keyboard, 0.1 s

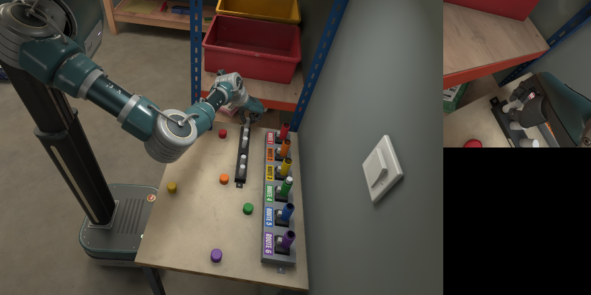R 149 708 763, 0 100 0, 92 0 39, 10, tips 15 33 124, 24 58 125, 6 58 125, -10 40 64, -21 39 58. Base. Camera 786, 5 75 66, 100 -7 0

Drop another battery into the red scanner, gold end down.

> d7 r15 s3 x10 thumb -1 -1 0 ring 0 0 -2
